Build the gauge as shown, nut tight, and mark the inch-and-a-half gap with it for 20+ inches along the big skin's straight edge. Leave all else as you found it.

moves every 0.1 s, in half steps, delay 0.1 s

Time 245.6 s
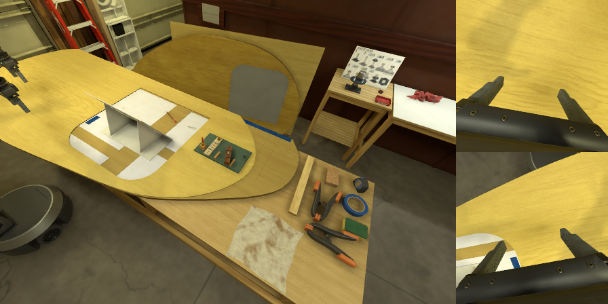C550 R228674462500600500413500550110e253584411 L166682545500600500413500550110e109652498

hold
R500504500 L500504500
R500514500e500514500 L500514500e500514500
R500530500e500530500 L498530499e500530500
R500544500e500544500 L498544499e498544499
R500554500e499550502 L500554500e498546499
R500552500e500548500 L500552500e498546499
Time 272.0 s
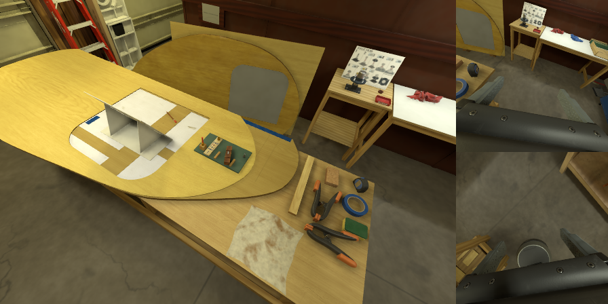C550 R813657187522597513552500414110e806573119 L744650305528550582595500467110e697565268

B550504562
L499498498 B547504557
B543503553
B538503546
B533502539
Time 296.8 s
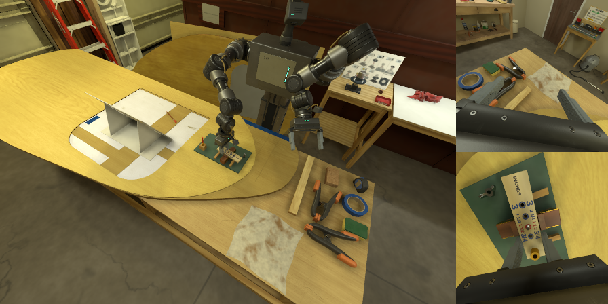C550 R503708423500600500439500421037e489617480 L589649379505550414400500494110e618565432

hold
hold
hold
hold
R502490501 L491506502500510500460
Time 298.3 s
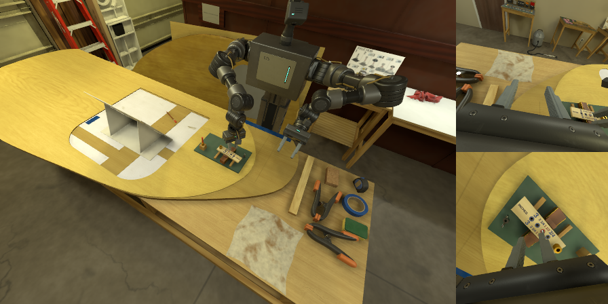C550 R517700421500600500406500467028e498613477 L568665384444549433424500565055e664604411

R538510497500550500500e528512491 L452528515497554503500
R547514495500562500500e539514488 L435544523499574504500
R560518493500574500500e548520487 L418558530498594506500
R559518492500568500500e543516490 L413568535498606508500
R542514493500550500500e533510493 L414570537500610508500
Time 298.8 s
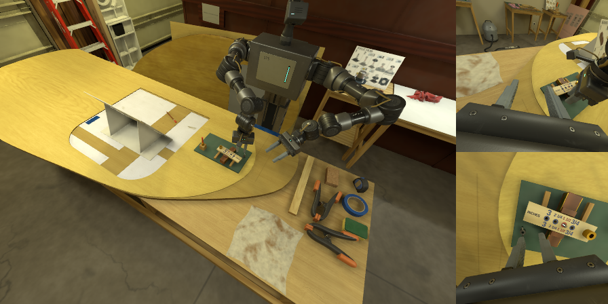C550 R528703419500600500401500515028e506616475 L553676389416547473470500595055e672620411

R520508497500528500500e516510496 L420570537500608506500
R506504500500512500500e507508498 L424566538501604504500
R499500502 L440556535501588504500
R498498501500500500500 L459540526501564502500
L481524515501538502500
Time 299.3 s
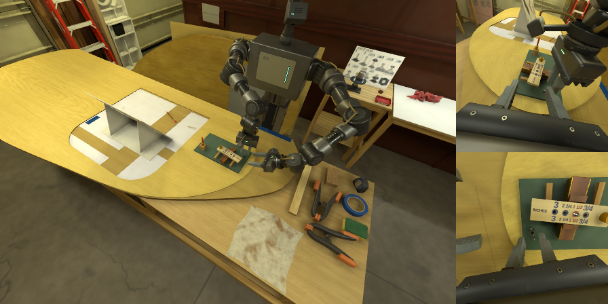C550 R532705419500600500405500532028e511618473 L536692398423543547552500586055e643631405

L494508507
L501502504500504500500
hold
hold
L498500499500500500500
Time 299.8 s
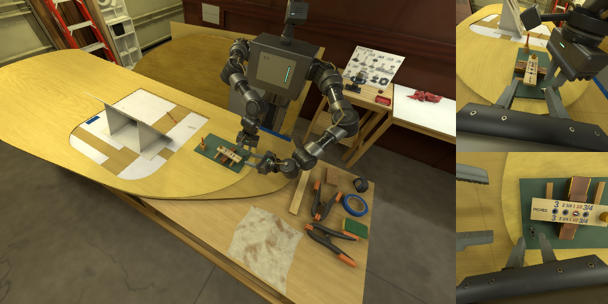C550 R533705419500600500405500532028e510618473 L535694399428542555561500579055e632634405

hold
R500506500
R500516500
R499528502
R498540501
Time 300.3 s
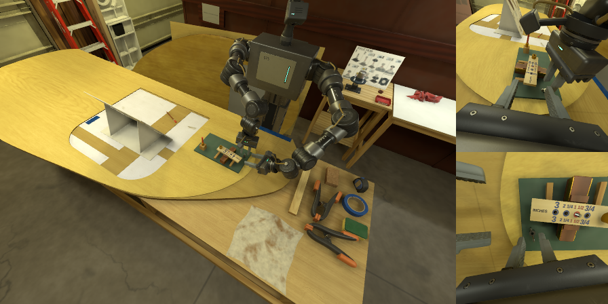C550 R532707419500600500405500532028e511620473 L534694399428542555561500579055e632634405

R498544501
R500534500
R502520501
hold
R500502500
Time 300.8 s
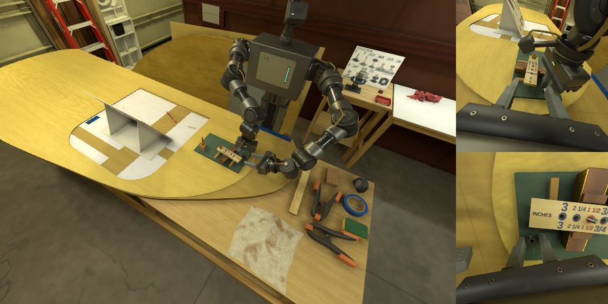C550 R532715419500600500405500532028e511625473 L534694399428542555561500579055e632634405

R498500499500500500472
hold
hold
hold
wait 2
R501480502
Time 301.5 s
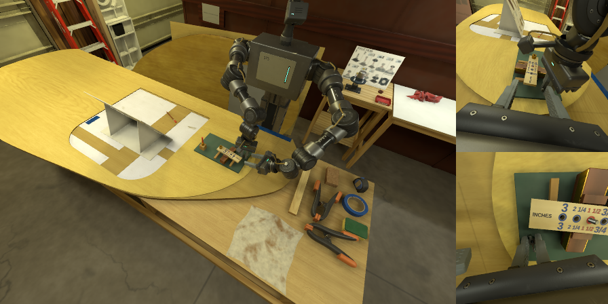C550 R532715418500600500405500532014e511625473 L534694399428542555561500579055e632634405

R499458502501498498500
R494426500501482498500
R485414500500462500500
R473434500500430500500
R463472499500402500500
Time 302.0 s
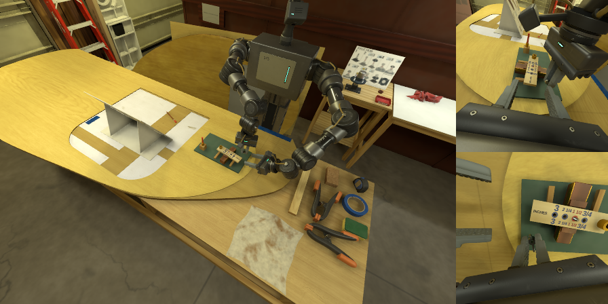C550 R531702418500600500402500520014e509616474 L534694399428542555561500579055e632634405

R456496500500386500500
R457500498500384500500
R459500498500384500500
R456498500500382500500e479490506 L499500502
R458498500500382500500e476502505 L491508508
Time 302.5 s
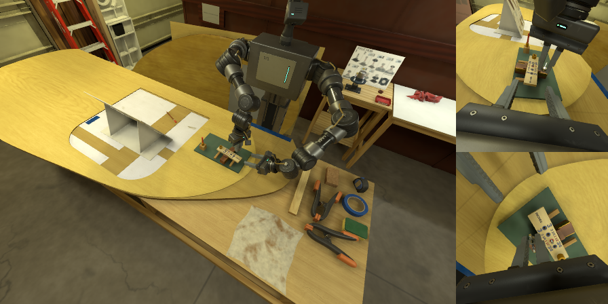C550 R521699418500600500425500434014e505607476 L534694399428542555561500579055e632634405

R457502498500384500500e474510505 L478522517
R459508498500394500500e482504503 L456542529
R465510498500406500500 L443554539
R475510499500430500500 L439554545
R485506502500456500500 L445544540
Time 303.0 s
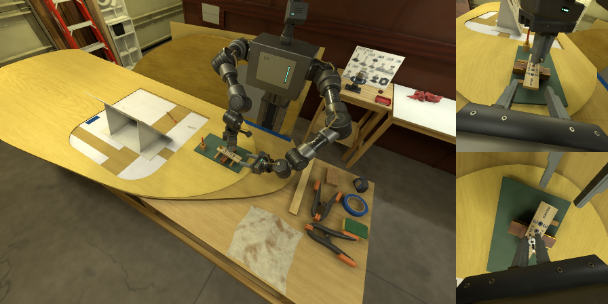C550 R510700418500600500516500401014e500607478 L526703406428542555561500579055e624641407

R493504502500478500500 L458530529
L474518519
L487506509
R502500501500500500500 L497502503500500500471
hold
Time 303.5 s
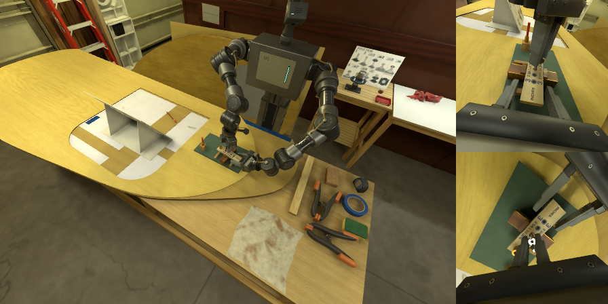C550 R509701419500600500530500405014e500607478 L518708411428542555561500579055e618645408

hold
hold
hold
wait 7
R500504500
R502508501
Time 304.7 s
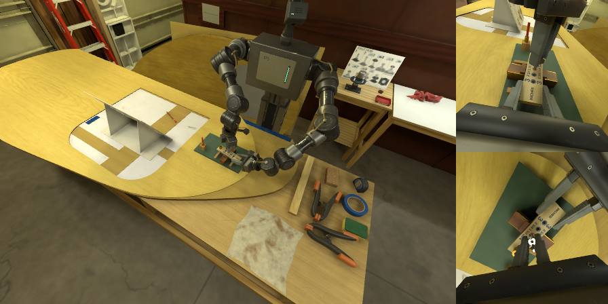C550 R509701419500600500530500405014e500607478 L518708411428542555561500579038e618645408

R502510501
R500510500
R500512500
R500512500
R500508500
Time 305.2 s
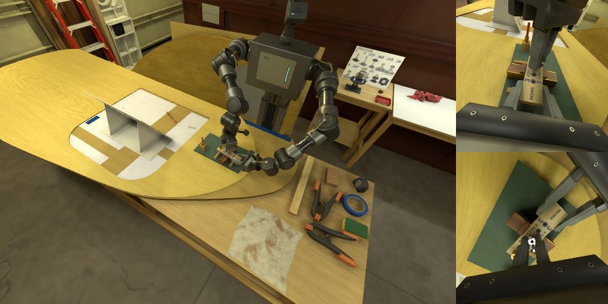C550 R509704418500600500530500405014e500609477 L518708411428542555561500579038e618645408

hold
hold
R500500500500546500500
R500502500500594500500
R500502500500622500500
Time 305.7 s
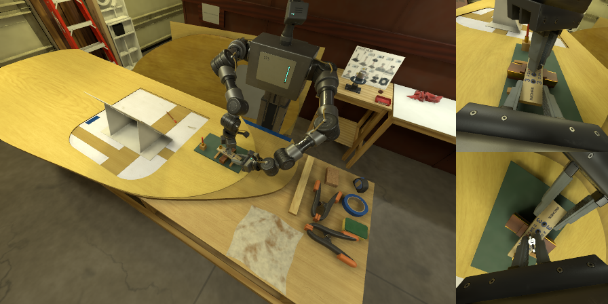C550 R509705418500600500511500401014e500610477 L518708411428542555561500579038e618645408

R500502500500622500500
R500502500500624500500
R500502500500624500500
R500502500500622500500
R499502502501624498500e498514499
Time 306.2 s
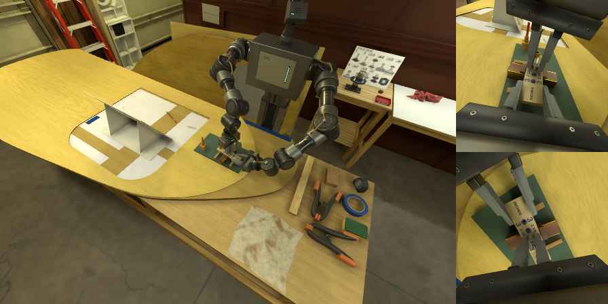C550 R509705418500600500419500442014e498617477 L518708411428542555561500579038e618645408

R499502502501622498500e500504500
R499502502500624500500e500500500
R500502500500624500500e504500499
R502502501500624500500e500500500
R502502501500624500500e500500500
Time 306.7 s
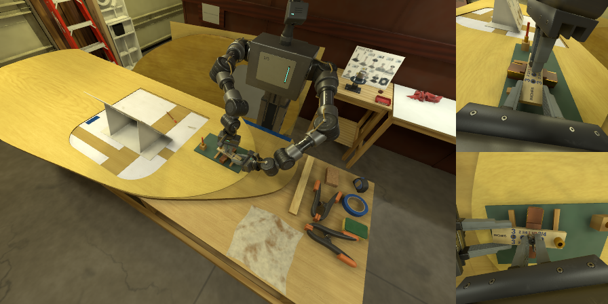C550 R509705418500600500410500543014e497618477 L518708411428542556561500579038e618645408

R502502501501624498500e500500500
R502502501501624498500e500500500
R502502501500624500500e498506499
R502502501500622500500e500500500
R502502501500622500500e500500500
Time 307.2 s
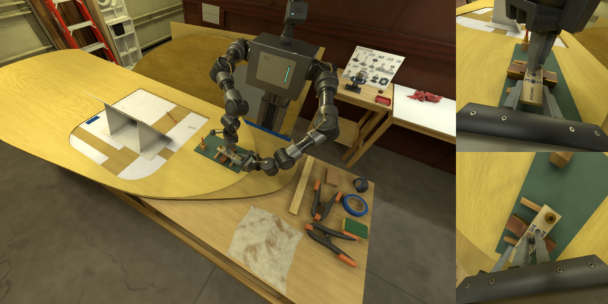C550 R509705419500600500494500600014e497619477 L518708412429542556561500579038e618645408

R500502500500622500500e496500501 L500500500500498500500
R500502500500624500500e498506499
R500502500500624500500e500500500
R500504500500624500500e500502500
R501504498500624500500e496500501
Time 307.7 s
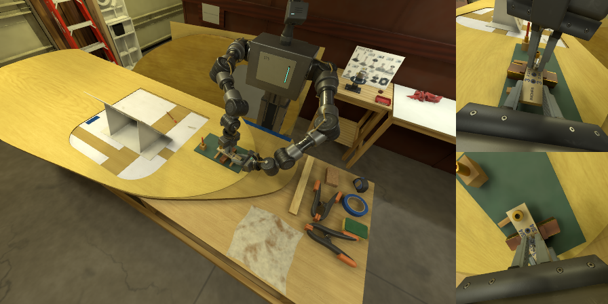C550 R509705419500600500584500554014e497619477 L518708412428542555561500579038e618645408

R501504498500622500500e498504499
R501504498500624500500e498506499
R501504498500616500529
R498504499500578500500
hold
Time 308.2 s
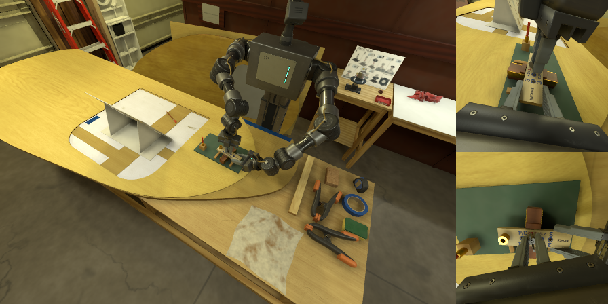C550 R509705419500600500590500457014e497620476 L518708412428542555561500579038e618645408

hold
hold
hold
R500498500
hold
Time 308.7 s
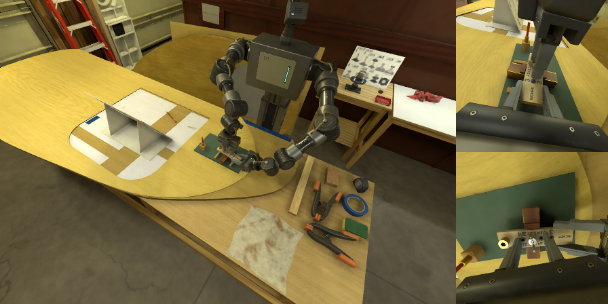C550 R509705419500600500587500451043e497621476 L518708411428542555561500579038e618645408

hold
hold
R501498498500450500500
R501496498500402500500
R500494500498374499500
R500498500498372499500e503466503
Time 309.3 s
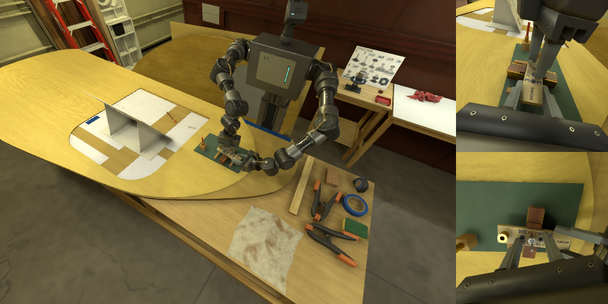C550 R509705418500600500598500481043e498619476 L518708411428542555561500579038e618645408

R500500500500372500500
R499500502500370500500
R502498501500370500500e504486501
R499498502500370500500e498498501
R500500500500370500500e500502500
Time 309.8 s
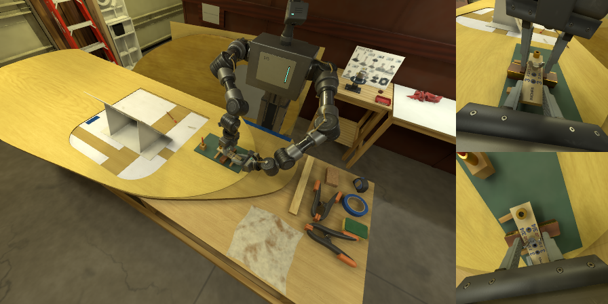C550 R509704418500600500560500580043e499612477 L518708411428542555561500579038e618645408

R500500500500372500500e500502500
R500500500500372500500e500500500
R500500500500372500500e498500501
R500500500498372499500e496502501
R500500500498370499500e498496501
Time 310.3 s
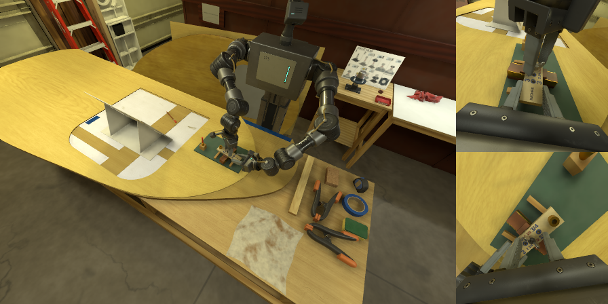C550 R509705418500600500455500589043e499613477 L518708411428542555561500579038e618645408

R500500500500370500500e499494502
R500498500499370502500e502502499
R500500500500372500500
R499500502500370500500e500498500
R499500502500370500500e498498501
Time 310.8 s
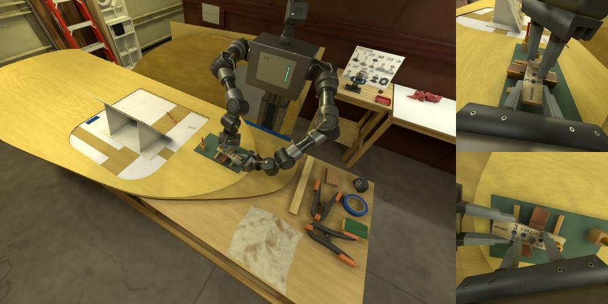C550 R509705418500600500400500499043e499612477 L518708411428542555561500579038e618645408

R500500500500370500500e500502500
R500500500500370500500e500502500
R500500500500370500500e500500500
R500500500500370500500e496504501
R500500500500370500500
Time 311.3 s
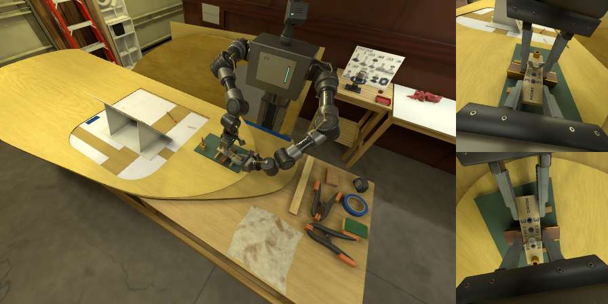C550 R509705418500600500458500409043e499612477 L518708411428542555561500579038e618645408

R500500500500370500500
R499498502500380500460
R499498502500426500460
R499500502500482500460
R500500500500546500500
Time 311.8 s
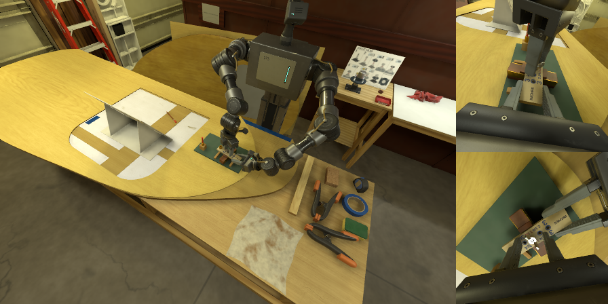C550 R509705419500600500552500415043e501608477 L518708411428542555561500579038e618645408

R500500500500590500471
R500500500500616500500
R500500500500626500500
R500500500500630500500
R500500500500630500500
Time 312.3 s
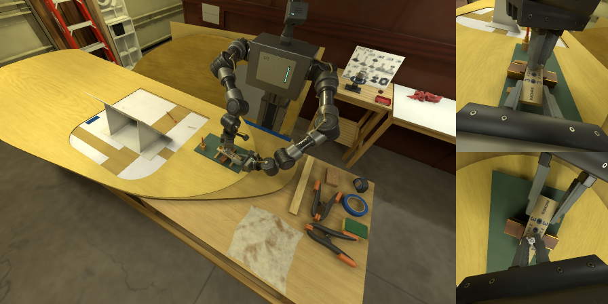C550 R509705418500600500483500401013e499613477 L518708411428542555561500579038e618645408

R500500500500632500500
R500500500500630500500
R500500500500628500500e494510500 L499500502
R500500500500628500500e496498501
R500500500500630500500e500496500
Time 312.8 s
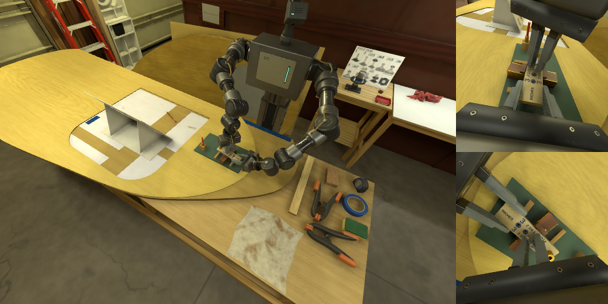C550 R509705418500600500404500473013e497619477 L518708411428542555561500579038e618645408

R502500501500630500500e500498500
R500500500500628500500e500500500
R500500500500630500500e500500500
R500500500500630500500e500500500
R500500500500628500500e500498500
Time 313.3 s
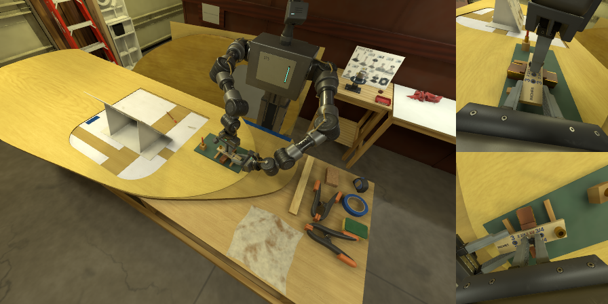C550 R509705418500600500443500582013e497619477 L518708412428542555561500579038e618645408

R500500500500628500500e500500500
R500500500500632500500e500500500
R500500500500632500500e500500500
R500500500500632500500e500498500
R500500500500628500500e500500500
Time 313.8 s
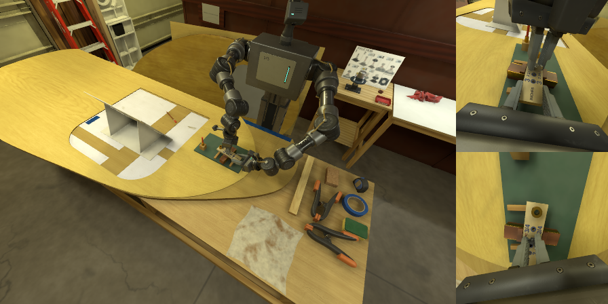C550 R509705418500600500539500592013e497619477 L518708412428542555561500579038e618645408

R500500500500628500500e500500500
R500500500500630500500e500500500
R500500500500630500500e496500501
R500500500500630500500e500500500
R500500500500622500530
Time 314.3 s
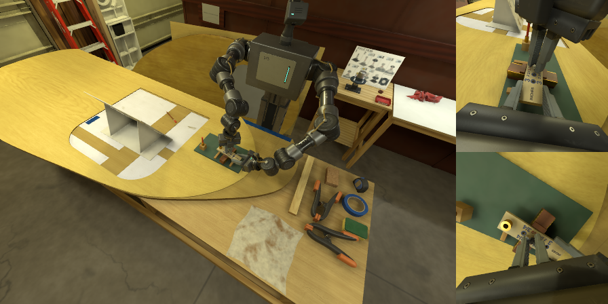C550 R509705418500600500600500506013e497619477 L518708412428542555561500579038e618645408

R500500500500580500500
hold
hold
R499500502500500500500
hold
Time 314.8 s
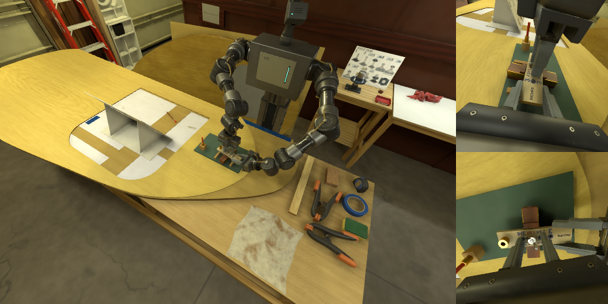C550 R509705418500600500587500450041e497620476 L518708411428542555561500579038e619645408

hold
hold
R500500500500450500500
R500498500500400500500
R500498500500374500500e503466503
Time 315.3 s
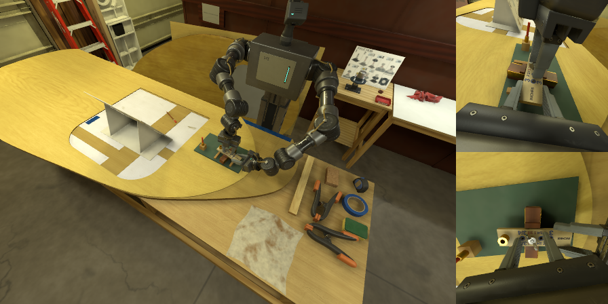C550 R509705418500600500595500469043e497620476 L518708412428542555561500579038e618645408

R502500501500372500500
R499500502500372500500
R500500500500372500500e504486501
R500498500500372500500
R500500500500370500500e498498501
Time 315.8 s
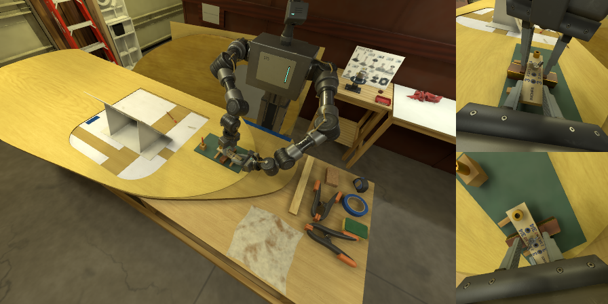C550 R509705418500600500570500571043e499613477 L518708412428542555561500579038e618645408

R500498500500370500500e496504501
R500500500500370500500
R500500500500372500500e500500500
R499500502500370500500e496504501
R499500502500372500500e496504501
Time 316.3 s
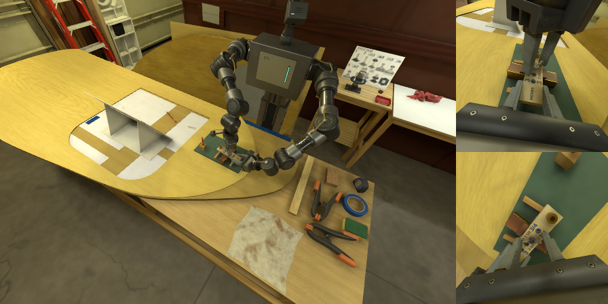C550 R509705418500600500466500594043e499612477 L518708412428542555561500579038e618645408

R500500500500370500500e502496501
R500500500500370500500e500500500
R500500500500370500500e500500500
R500500500500372500500e498500501
R500498500500370500500e500500500
